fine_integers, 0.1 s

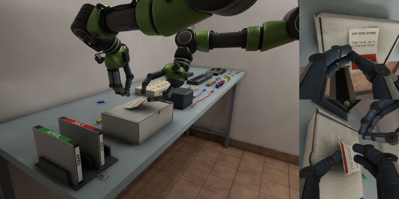R 525 -6 130, 54 66 -53, 69 2 73, 18, tips 0 -20 145, 12 15 146, -12 15 147. L 577 51 142, -8 -20 -98, 1 -98 20, 0, tips 0 4 145, 12 -4 146, -12 -4 146. Camera 171 544 315, 51 -81 -30, -84 -54 1
52504,-575,13012,15446,21994,14937,1780,0,-2008,14522,1152,1460,14636,-1152,1504,14673,57657,5109,14249,29326,15,-1238,0,0,450,14473,1151,-395,14611,-1152,-447,14583

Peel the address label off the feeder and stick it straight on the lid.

52100,-593,11791,15454,21993,14931,2652,0,-2606,14517,1152,1844,14637,-1151,1807,14674,57021,1031,13061,29320,28,-1222,0,0,299,14435,1152,-213,14535,-1152,-472,14584
